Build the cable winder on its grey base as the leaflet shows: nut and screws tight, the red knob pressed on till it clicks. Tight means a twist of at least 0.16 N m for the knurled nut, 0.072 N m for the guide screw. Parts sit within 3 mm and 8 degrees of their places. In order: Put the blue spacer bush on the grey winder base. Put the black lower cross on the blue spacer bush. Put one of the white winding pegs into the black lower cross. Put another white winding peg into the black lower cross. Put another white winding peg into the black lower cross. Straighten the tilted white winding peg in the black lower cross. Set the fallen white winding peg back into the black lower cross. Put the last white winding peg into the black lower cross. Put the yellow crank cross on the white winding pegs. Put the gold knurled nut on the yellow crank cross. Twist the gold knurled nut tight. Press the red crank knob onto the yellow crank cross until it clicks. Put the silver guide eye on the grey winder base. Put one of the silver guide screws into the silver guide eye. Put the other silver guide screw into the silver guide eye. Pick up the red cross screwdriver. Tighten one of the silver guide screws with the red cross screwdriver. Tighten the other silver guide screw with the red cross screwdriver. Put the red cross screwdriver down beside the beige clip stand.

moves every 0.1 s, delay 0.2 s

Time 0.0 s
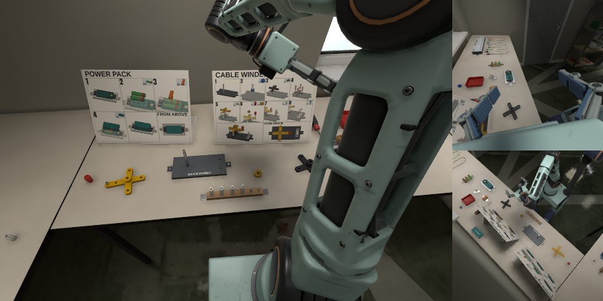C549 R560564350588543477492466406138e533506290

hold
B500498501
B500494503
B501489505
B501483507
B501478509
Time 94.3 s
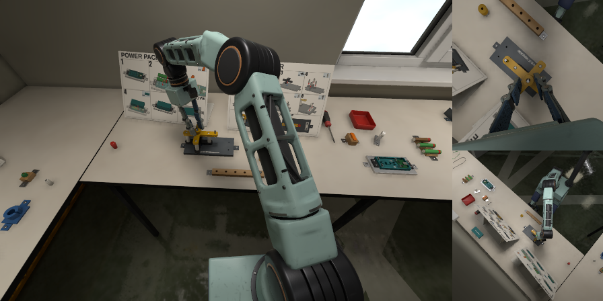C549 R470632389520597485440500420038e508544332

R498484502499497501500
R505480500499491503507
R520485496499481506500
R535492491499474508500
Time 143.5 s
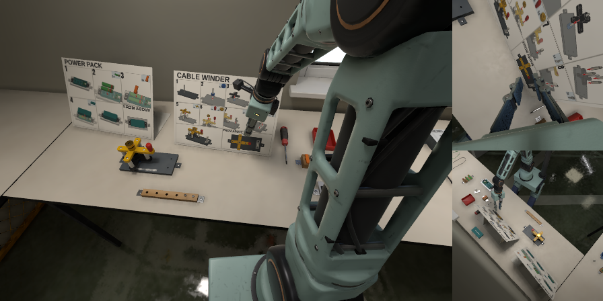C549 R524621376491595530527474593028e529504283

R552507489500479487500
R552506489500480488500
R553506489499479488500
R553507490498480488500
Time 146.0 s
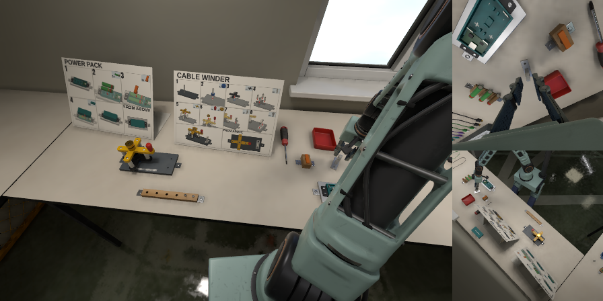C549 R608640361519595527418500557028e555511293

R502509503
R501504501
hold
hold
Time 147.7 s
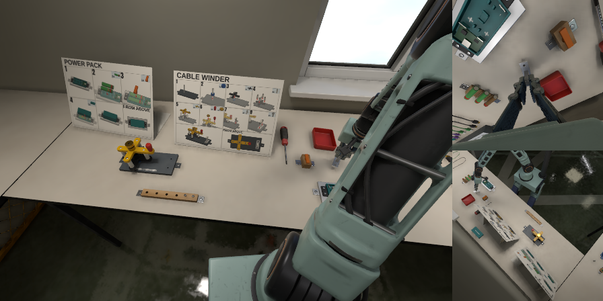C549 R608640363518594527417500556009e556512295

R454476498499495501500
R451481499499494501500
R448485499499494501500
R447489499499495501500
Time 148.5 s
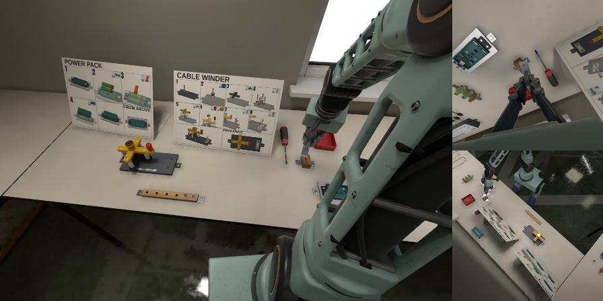C549 R569622362514595528410501543009e536502275

R447503500500495501500
R446504500501495501500
R447505500501496501500
R447507500501496501500
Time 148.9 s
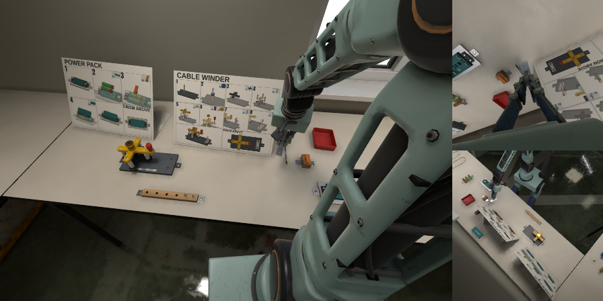C549 R545622362511595529407500536009e532502272

R447508500501495501500
R448508500501496501500
R447509501500496501500
R447510501500496501500
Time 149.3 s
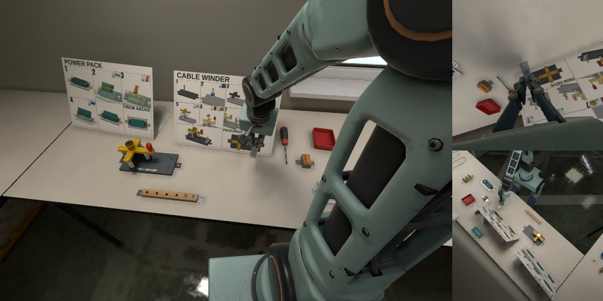C549 R522625362509595531405499530009e529502273

R447510500501496501500
R448509500501496501500
R448510500501496500500
R449510500500496500500e483509521
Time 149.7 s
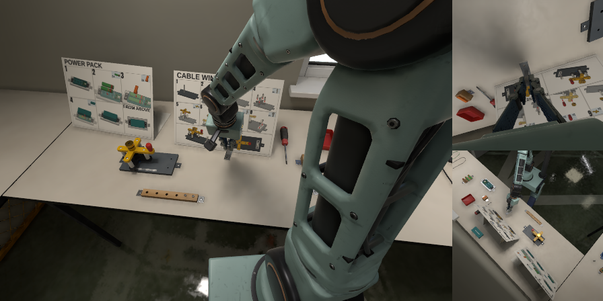C549 R499629362507594532403499524009e523504281

R448510500500496501500
R449510500500497501500
R447510499501497500500
R450509499501497500500
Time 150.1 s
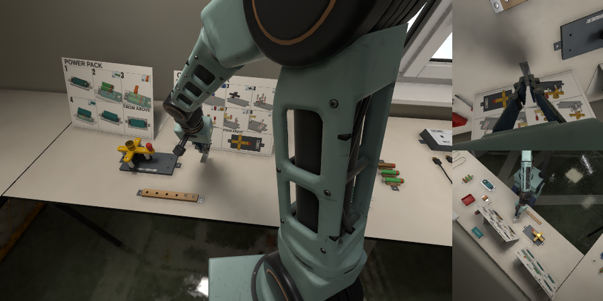C549 R476633362505594532402499519009e515508290

R453508500500496500500
R459507500
R467507499500498501500
R479506499
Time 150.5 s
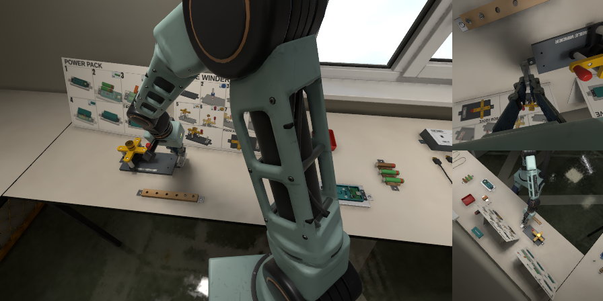C549 R454637362505594533401500514009e503514297

R489506500500499500500
R495504501
R498502500
R499500500500500501500
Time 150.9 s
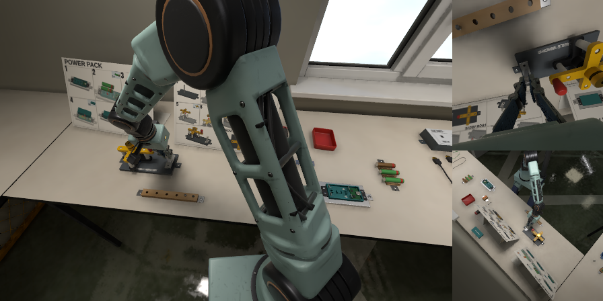C549 R444640362504594533401500512009e497518300

hold
hold
hold
R500501500
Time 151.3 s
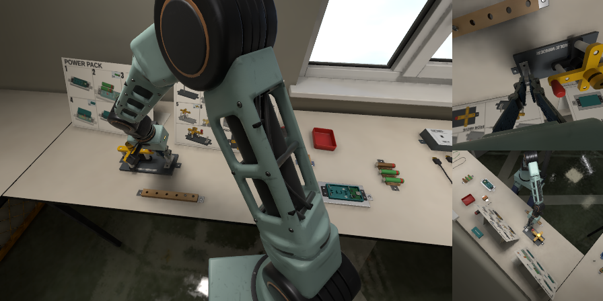C549 R443641362503594533401499512009e497519301

R500503500501499501500
R500503500
R500502500
hold
hold
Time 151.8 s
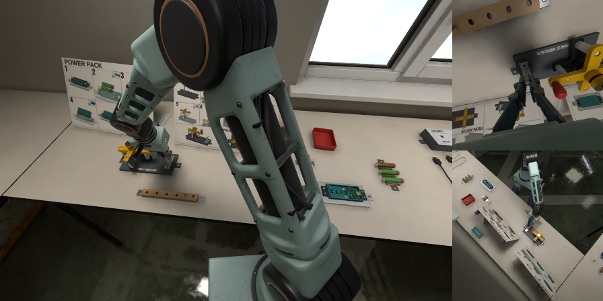C549 R443642362502594534401498511009e497519301

hold
R500500500500500500514
R500500500500500500512
hold
hold
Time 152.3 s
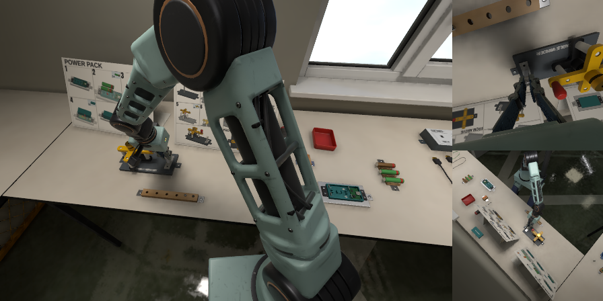C549 R443642362502594533401498511012e496519301

R500494497
R500484494
R501478489499503501500
R505478483496507502500
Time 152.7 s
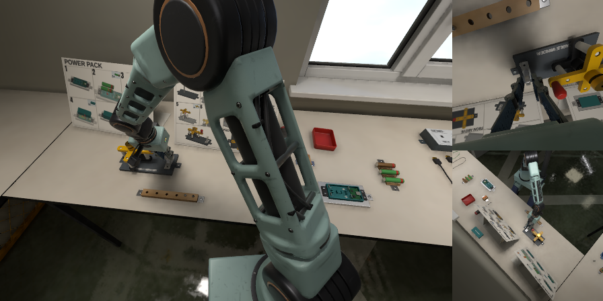C549 R443641362502594533401498511021e497518300

R510485477493510503495
R516496470490513504500
R521505466489515504500
R523511465489515504500
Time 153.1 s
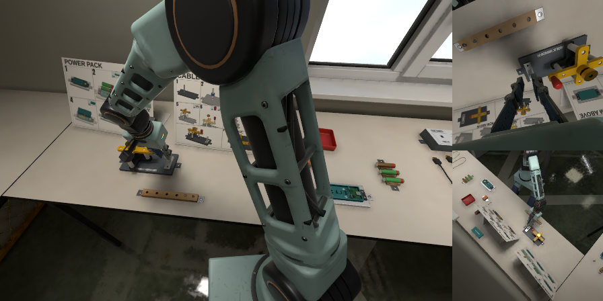C549 R445632355502596528402496520021e502513295

R524514464489515503500
R524517464490515502500
R522519467491514501500e510497500
R518519473492511501500
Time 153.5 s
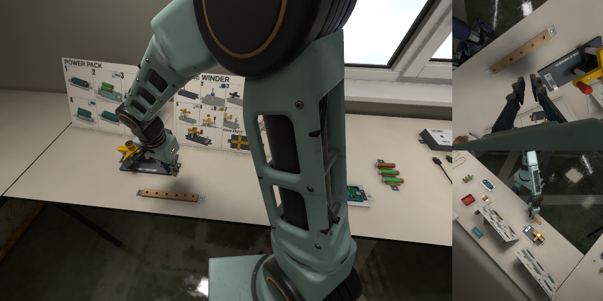C549 R454636339501599513410495542016e508510291

R514518481494508501500
R507514489497504500500
R503509495498501500500
R501504499499500500500
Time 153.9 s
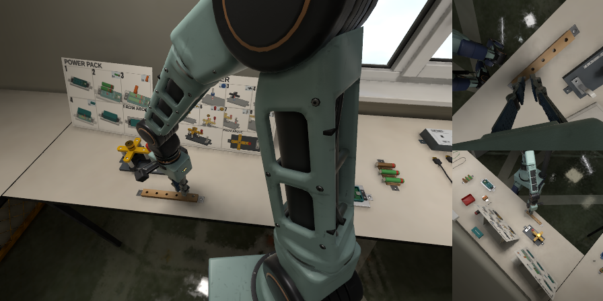C549 R463644327500600502418499558016e511509291

hold
R500501500
hold
hold
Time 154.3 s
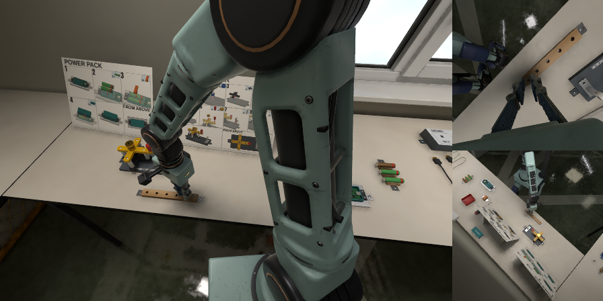C549 R463647326500600500419500559016e511510293

hold
R500503500
R500507500
R499508500
R499505500
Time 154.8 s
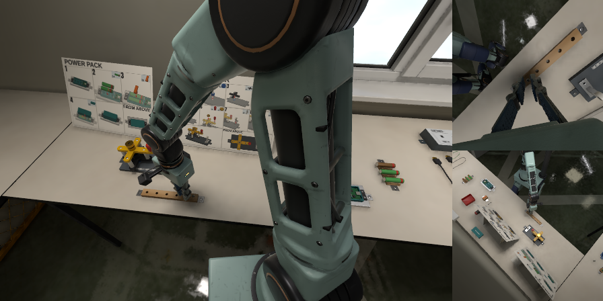C549 R463647326500600500419500559016e510510293

R500502500
hold
R500501500500500500484
hold
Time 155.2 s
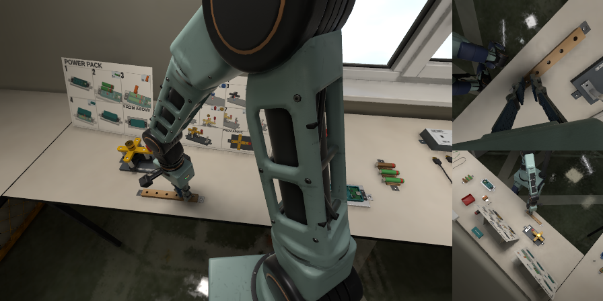C549 R463650326500600500419500559016e509511295

R500500500
hold
hold
hold
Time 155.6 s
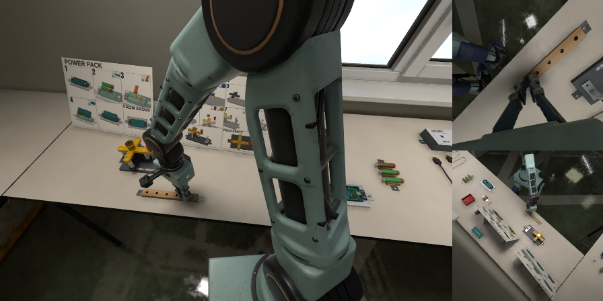C549 R463650326500600500419500559008e509511295

hold
hold
R499489501500498500500
R497479504500496500500
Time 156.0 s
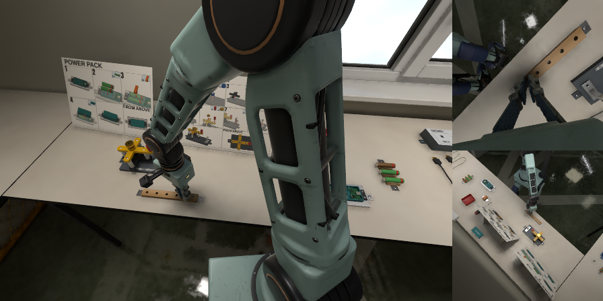C549 R463650326500600500419500559007e509511295

R491477514500491500500
R484483525499486500500
R477490534499483500500
R474496538500483500500
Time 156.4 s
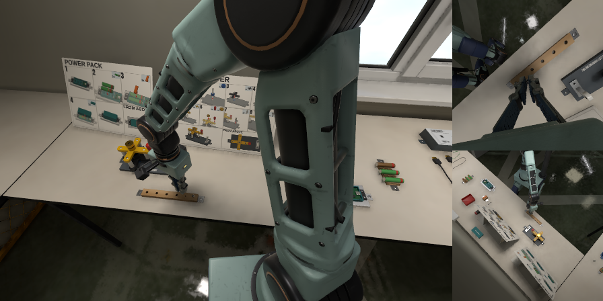C549 R460642330500600500413499550007e511510293

R472501540501482500500
R473504539501483500500
R477507533501487501500
R482510526501490501500
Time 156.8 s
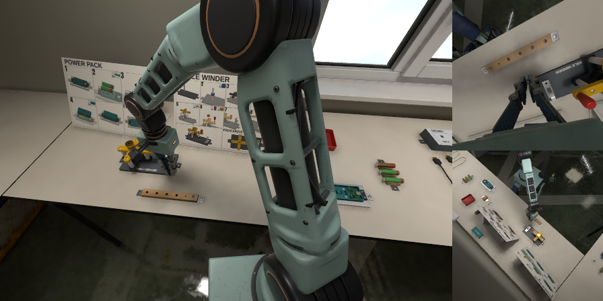C549 R449641347500600499403500526007e507517304

R489510515501494501500
R495509508501497500500
R498506503
hold
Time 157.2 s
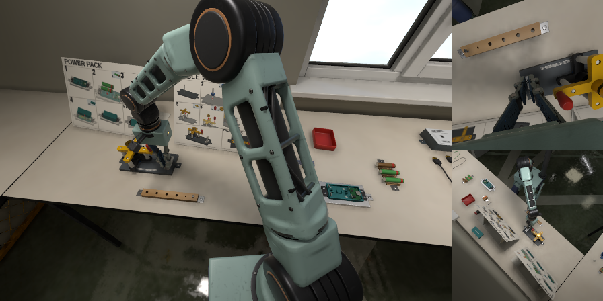C549 R443645356500600499401500513007e502525313

hold
hold
hold
R500502500
R501503500
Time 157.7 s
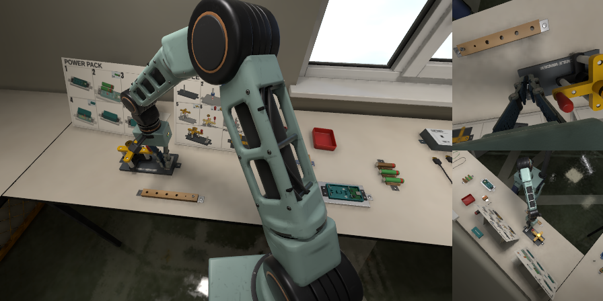C549 R442646357500600500401500512007e501526314

R501505500
R500506500
R500506500
R500506500
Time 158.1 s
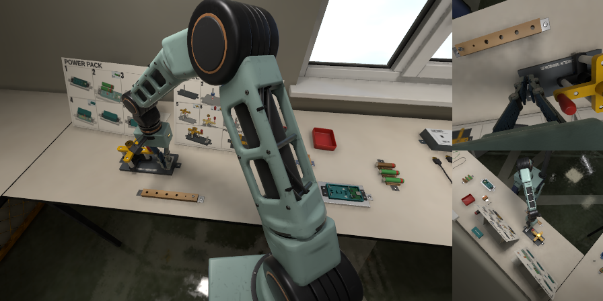C549 R442647357500600500401500512007e501527315

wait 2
R500502500
R500498500
R500496500
R500495499
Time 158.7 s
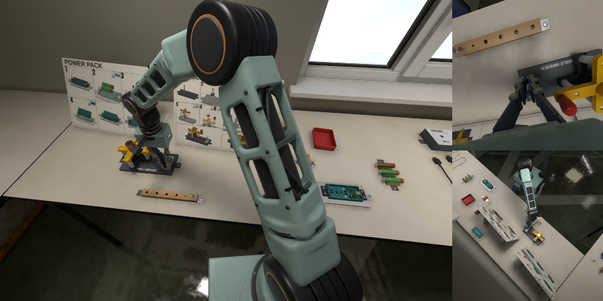C549 R442648357500600500401500512007e501527315

hold
R500498500
hold
hold
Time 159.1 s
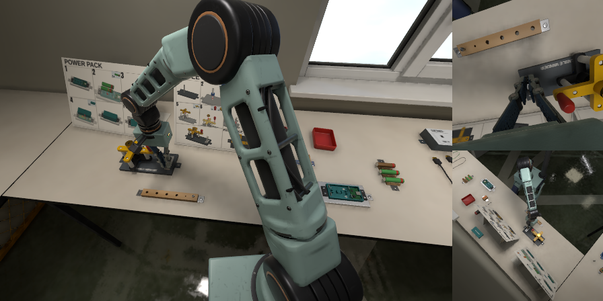C549 R443646357500600500401500512007e501526314

hold
R499502500
R499503501
R500505501
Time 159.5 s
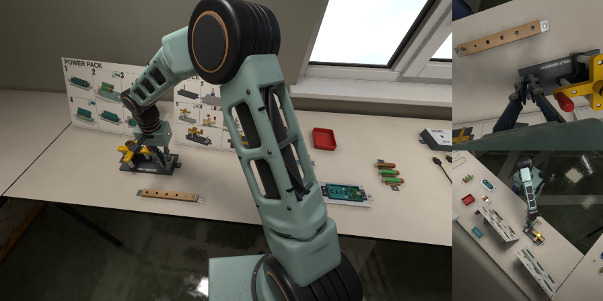C549 R442646357500600500401500512007e501526314

R500506500
R500506499
R500505500
R500503500
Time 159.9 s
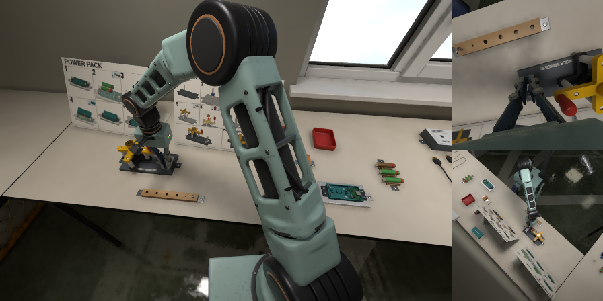C549 R442648357500600500401500512007e501527315

hold
hold
R500500500500500501515
R500500500500500500509
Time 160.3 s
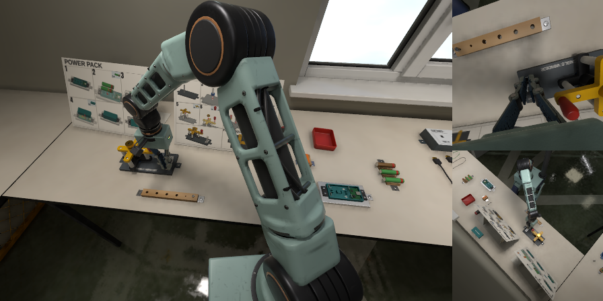C549 R442649357500600500401500512007e500528315

R500500500500500500500
hold
R500498500
R501488499e506495498
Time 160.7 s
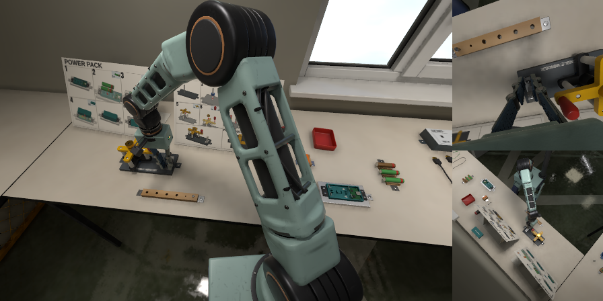C549 R442649357500600500401500512017e501528315

R505479496
R517477485500501500500
R527481472
R534488464500501500500
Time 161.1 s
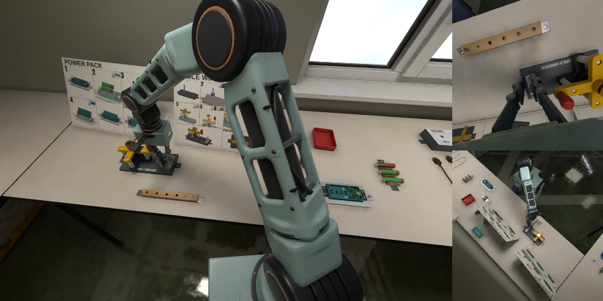C549 R444643355499600500401499512017e503525314

R537496463
R537502463499501499500
R535507465499501499500
R528512471
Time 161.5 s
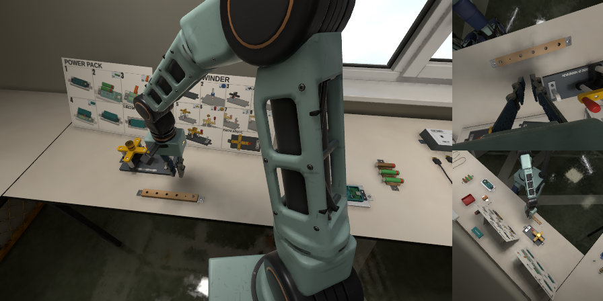C549 R459639340499600501401499514017e512513301

R522515478499501499500
R513514488
R506512494
R502507498
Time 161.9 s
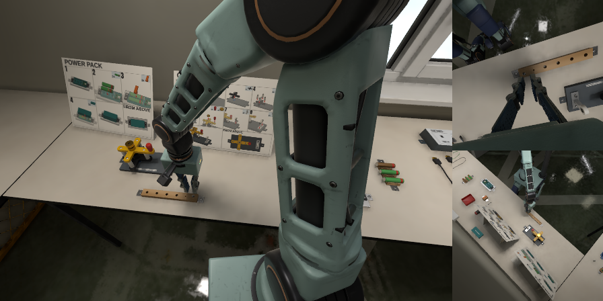C549 R470644328500600500401500515017e517508292

R500503499
hold
hold
hold
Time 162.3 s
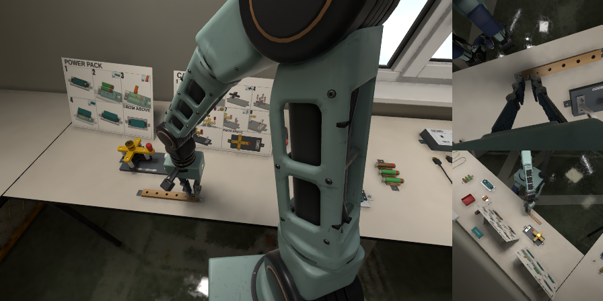C549 R471647327500600500401500515017e516509293

R500504500
R500507500
R500507500
R500505500
hold
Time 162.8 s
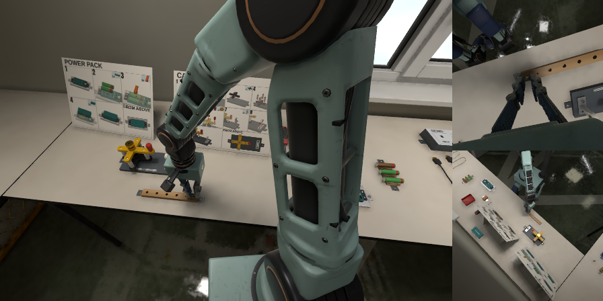C549 R471648327500600500401500515016e515510295

R499501500
R500500500500500500483
R500500500
hold
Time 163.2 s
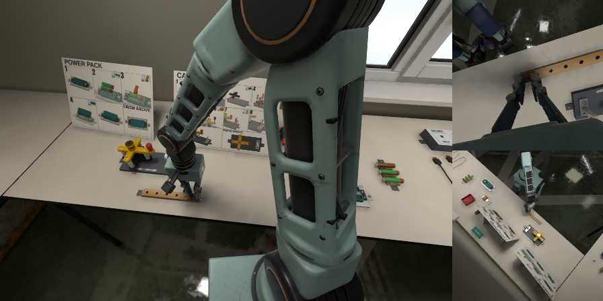C549 R471650327500600500401500515017e515510296

hold
hold
hold
hold
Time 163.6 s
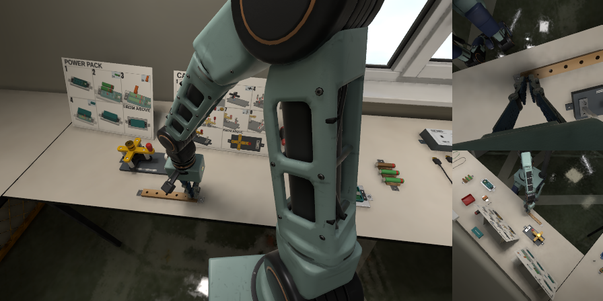C549 R471650327500600500401500515008e515510296

hold
R500491501
R498482504
R494483515500502501500
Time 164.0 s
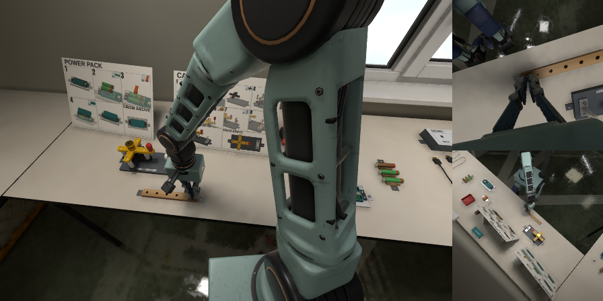C549 R471650327500600500401500515007e515510296

R489489528499503501500
R486494539499502501500
R485497544500501501500e497515528
R485498547501500501500e497517529
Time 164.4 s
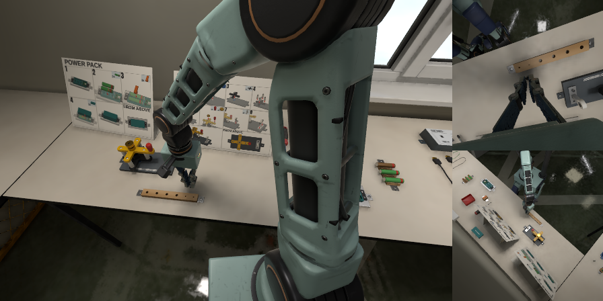C549 R467643336499600499402499518007e516510295

R485498547502498501500
R483498546502496501500
R480498544502496500500
R475499539502496499500
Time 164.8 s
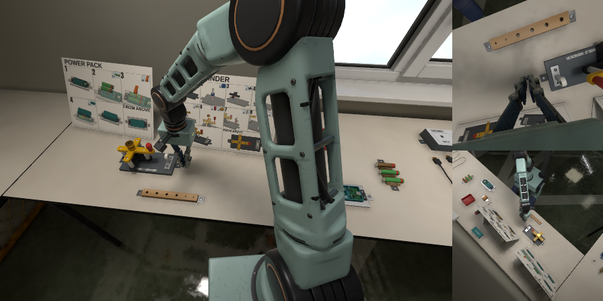C549 R461642356498600500401498516007e514517308

R471501529502496499500
R472505513501498499500
R476508501500501500500
R484509497
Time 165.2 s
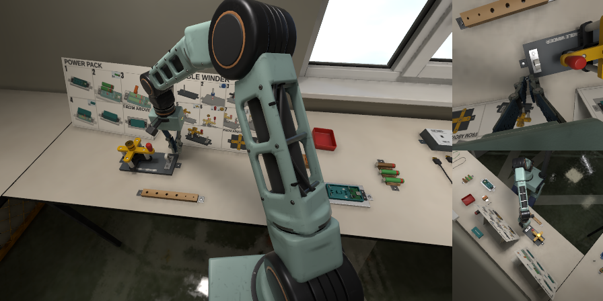C549 R450642371500600501401499510007e507527318

R492508497500501500500
R497505497
hold
R500501500
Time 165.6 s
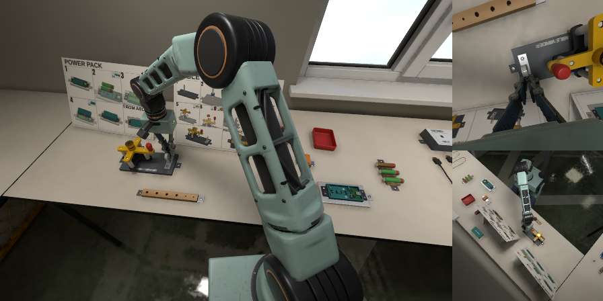C549 R444646371500600500401500512007e502532320

hold
hold
hold
R500501499
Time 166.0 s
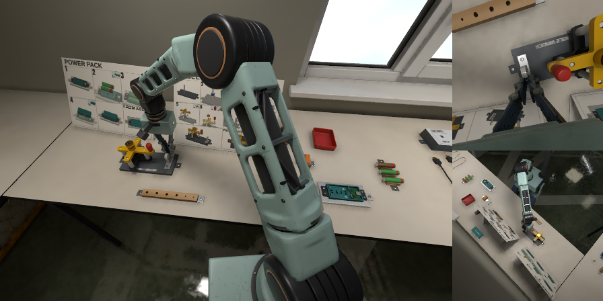C549 R444646370500600500401500512007e502532320

R500503499
R500505500
R500506500
R500506500
R500505500
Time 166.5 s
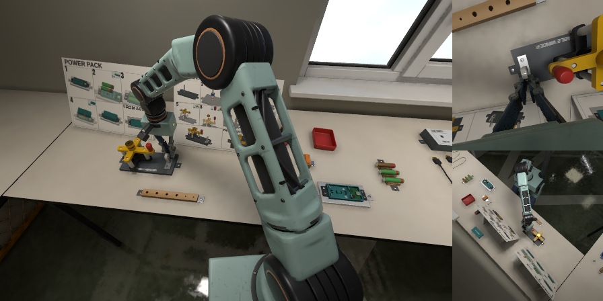C549 R444648370500600500401500512007e501532321

hold
hold
hold
R500499501500500500515
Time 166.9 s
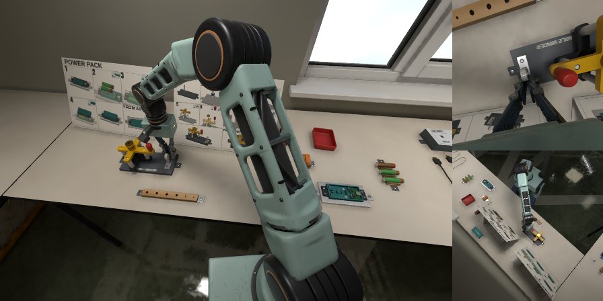C549 R444649370500600500401500512007e501533321

R500499501500500500509
hold
hold
R501494499
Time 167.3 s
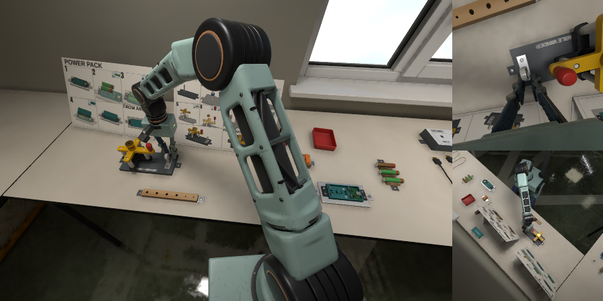C549 R444649370500600500401500512017e501533321

R502483499500500501500
R508470499499500502533
R518460499498500502500
R526456499498500502500e528478487
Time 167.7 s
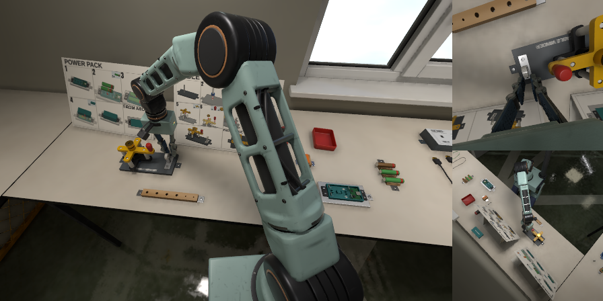C549 R445644370499600500401499512017e502531320

R532458499498500502500
R536461500498499501500
R538463499497499501500
R540465499497500502500
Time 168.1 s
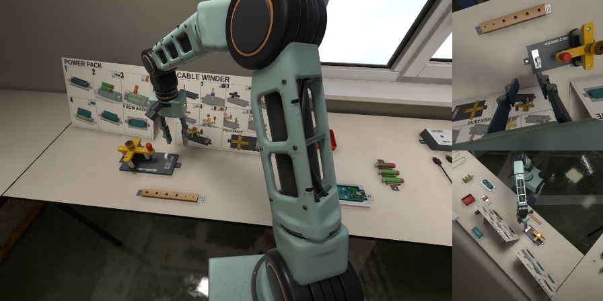C549 R457626370496600498401496512050e513522314

R543469499
R545472500499500501500
R545474501498500501500
R547476502498500501500
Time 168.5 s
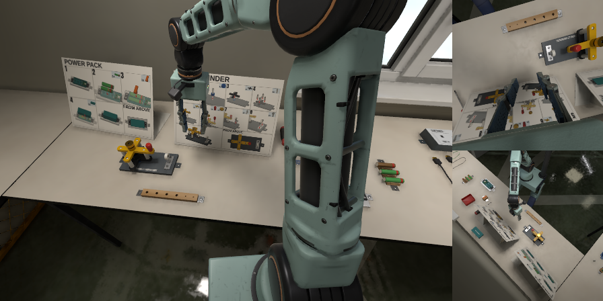C549 R475611369493600496401494512050e524513304

R548478503498500501500
R548481503
R550483504499500501500
R551486504
